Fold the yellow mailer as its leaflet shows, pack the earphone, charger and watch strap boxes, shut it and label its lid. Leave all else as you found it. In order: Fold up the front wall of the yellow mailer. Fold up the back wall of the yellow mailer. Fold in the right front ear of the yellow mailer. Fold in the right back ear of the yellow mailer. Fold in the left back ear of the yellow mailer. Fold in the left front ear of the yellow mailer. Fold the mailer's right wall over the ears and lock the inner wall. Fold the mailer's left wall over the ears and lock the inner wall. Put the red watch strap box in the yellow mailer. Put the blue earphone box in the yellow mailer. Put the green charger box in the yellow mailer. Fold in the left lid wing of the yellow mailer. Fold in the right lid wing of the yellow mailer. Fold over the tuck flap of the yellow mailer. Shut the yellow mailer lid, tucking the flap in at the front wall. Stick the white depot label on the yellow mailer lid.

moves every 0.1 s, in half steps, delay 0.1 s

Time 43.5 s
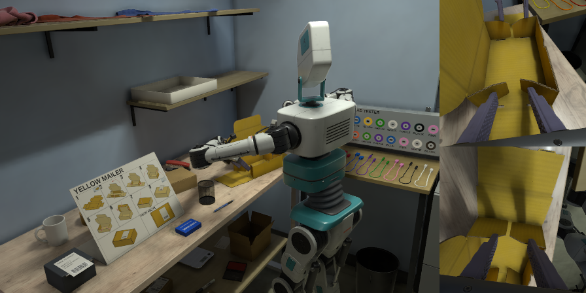C521 R562699743467590472565500424055e658628754 L522705712552571548568500427056e472645605

L576510483498526494500
L524514496496504488500
L484480498506498516500
L464428489525502560500
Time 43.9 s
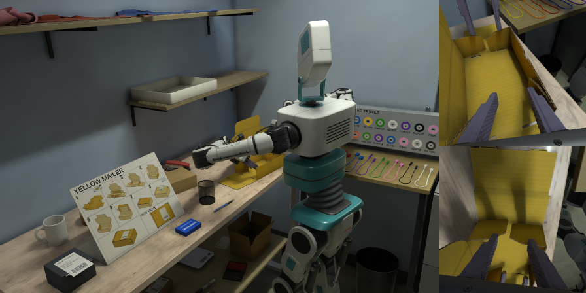C521 R562699743467590472566500425056e658628754 L533705709557572541556502417056e473646611

L462412487529516576500
L470438488517528570500
L476472496505540562500
L482494498495550556500
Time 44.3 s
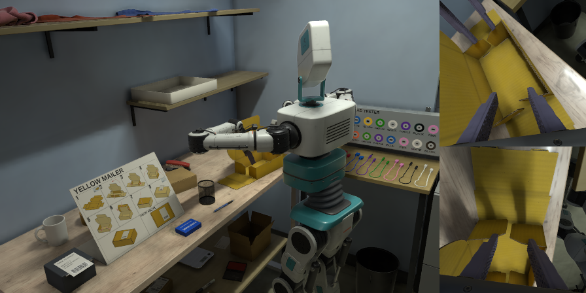C521 R562699743467590472565500424055e658628754 L526690707523586546527540412056e471628613

L486504498489554554500
L486504500489554552500e521456562
L486504500489554552500e525454560
L486504500489554552500
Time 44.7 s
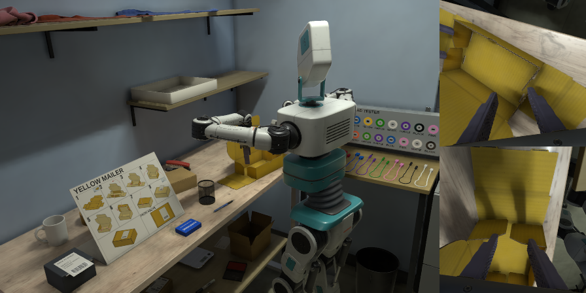C521 R562699743467590472565500424055e658628754 L524691706505594535479535409056e474621623

L488504498489554554500
L486502498489556556500
L484522504491550550500
L484552510495536536500
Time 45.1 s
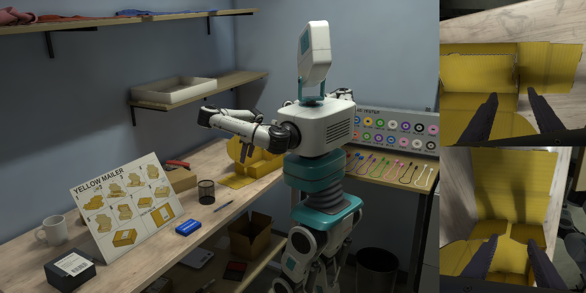C521 R562699743467590472565501424055e658628754 L520693706476592531430506429056e482612637

L486580516496518518500
L488596522500502502500
L492574518
L496532508
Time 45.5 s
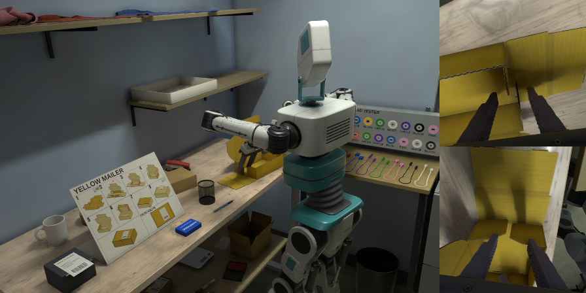C521 R562699743467590472565500424056e658628754 L518710709471590532425499434056e484621643

hold
hold
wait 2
L500500504
hold
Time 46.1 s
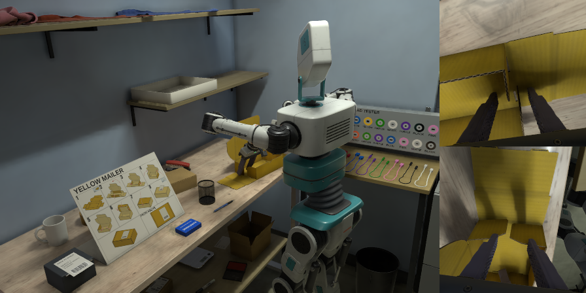C521 R562699743467590472565500424055e658628754 L517711709472590532425500434056e484622643

hold
L502502492500494500460
L504502484500488500460
L504502490498492500460
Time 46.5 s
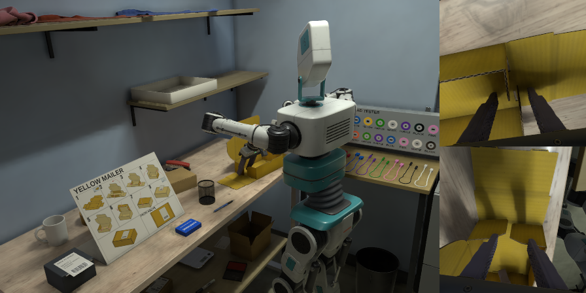C521 R562699743467590472565500424056e658628754 L518711709471590532427500432056e484622643

hold
hold
L500500502500500498465
hold
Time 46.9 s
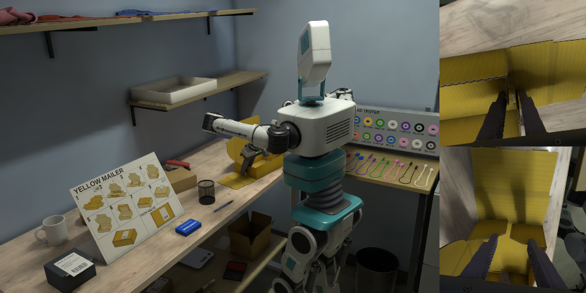C521 R562699743467590472565500424056e658628754 L518711707470591530429500430016e484622643

hold
hold
hold
R506524498502498496490 L500502504500500500500
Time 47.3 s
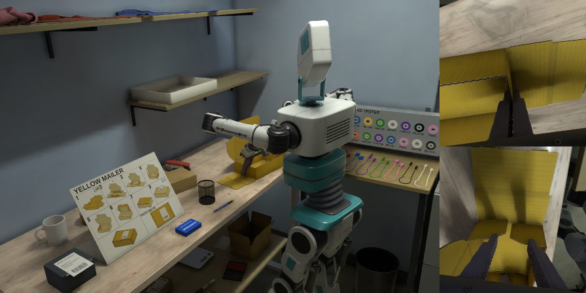C521 R562699743467590472565500424056e658628754 L518711707470591530429500429003e484622643

R496520492502490496500
R484512486502484496500
R480484482500494492500
R488456490500504494500
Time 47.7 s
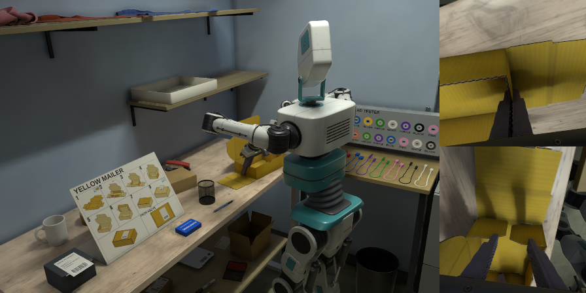C521 R561699741470591470570500429055e655628755 L518711707470591530429500429002e484622643

R516450520508484520500 L502504500
R545462553519458548500
R553468567521450558500 L502498498502500498500
R547466565521450556500 L500492500506500494500
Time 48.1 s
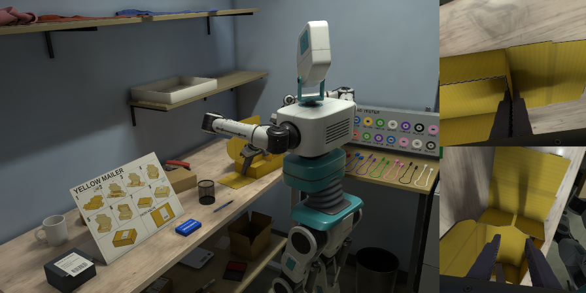C521 R563690746461588472578515440046e664627752 L518711708470591530429500429002e484622643

R545466563523450552500 L498486500510500492500
R549472565525450550500 L498486500510500492500
R555502571535456539500 L500486500508500492500
R559534575544464527500 L500486500508500492500
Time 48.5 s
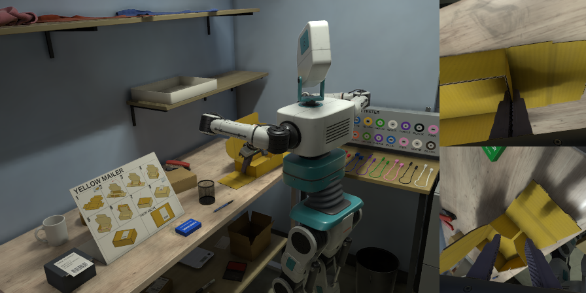C521 R574682760440572466580556477046e679630744 L518708707475590535429508430002e481621639

R561546577548468521500 L500486500508500492500
R561544575548470519500 L498484500508500492500
R541542547532480511500 L498490500506500494500
R512542514512492504500 L500498500
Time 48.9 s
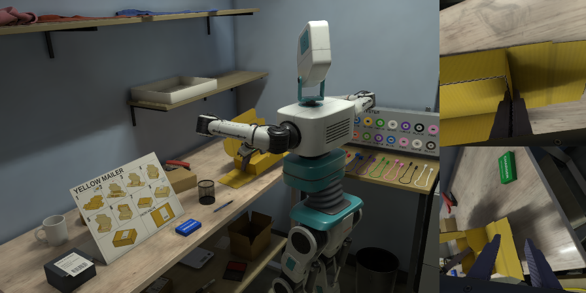C521 R589692779433570476567571521046e684631740 L518705707481589541430517431002e477621632

R498542500
R496540498 L500502500
R496540498e494522500 L500502500
R498532498e498530498 L500502500e504494506
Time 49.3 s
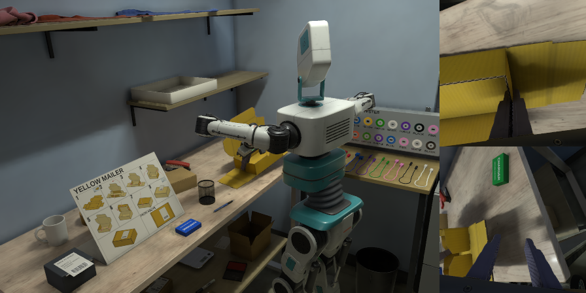C521 R589700779433570476566571524046e683633741 L518705707481589541430517431002e477621632

R502518498 Le504492506
L500500500500500500500
hold
hold
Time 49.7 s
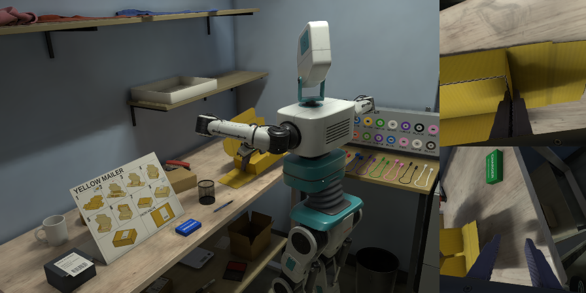C521 R589704779433571476566571524046e683636741 L518705707481589541430517430002e478621632

hold
hold
L502500498
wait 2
R496502490
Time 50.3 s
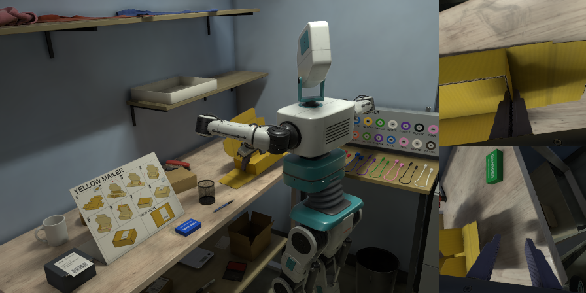C521 R589704779433571476566571524046e683636741 L518705707481589541430517430002e478621632

R492502482500502500500
R486502480 L500498500
R484500482
R490494492500496498500 L500502500500500502500
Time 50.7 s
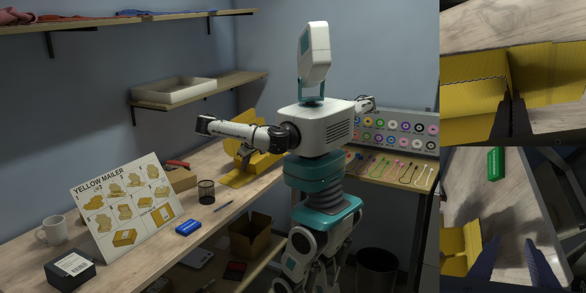C521 R587704776433571477567571524046e684636740 L518705707481589541430517430002e478621632

R496486498502488494500 L500510500496500504500
R494482496504482490500 L500518502492500508500
R490482490506482488500 L500520502490500508500
R484484482506482486500 L502522500490500510500
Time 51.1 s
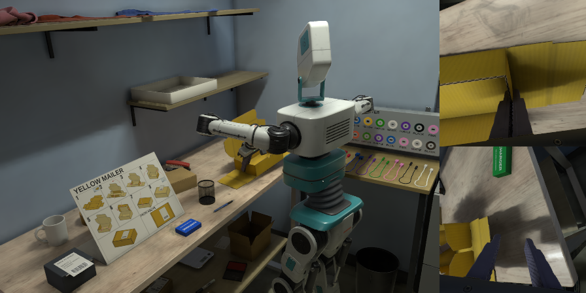C521 R586702774438574473567567530045e681637742 L518707707478590538430512430002e479621636

R478484476506482488500 L502522498490500510500
R472484472506480490500 L500518500492500508500
R467480469506478492500 L500514500492500506500
R459472461504478494500
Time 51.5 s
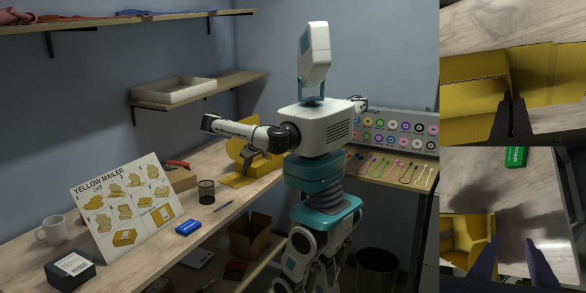C521 R581698770450581469568559543045e675638746 L519710707472590532429503430003e483622642

R455464457502480496500
R451466455500482498500 L498514498
R451476453500486500500
R453488455500488500500
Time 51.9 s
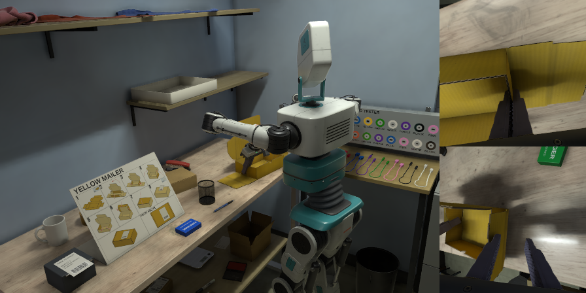C521 R572691761458583464563556554045e667638750 L519710707471591531429501430002e484622643

R457496459500490500500
R463504465498494502500
R470510470496500504500
R472518474494502504500
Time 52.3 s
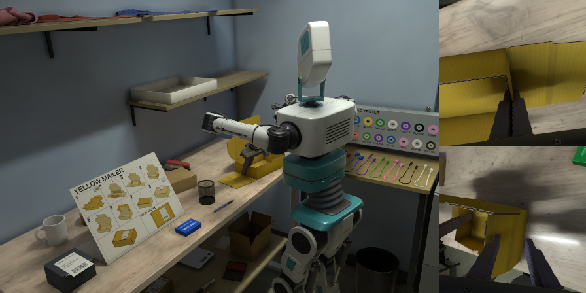C521 R562690750460582460558557558046e660640752 L519710707471591531429500430002e484622643

R474524474496500502500
R480528480506500492500
R486530486518500482500
R488528494524498476500
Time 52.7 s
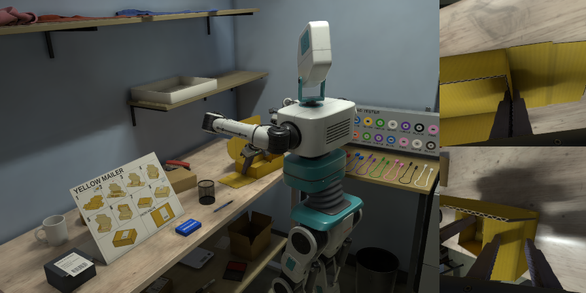C521 R557693746460583461559556558046e657642753 L519710707471591531429500430002e484622643

R490524500526498474500
R496524504528500472500e446484511
R500524506528500474500e446482509
R500520506528500474500
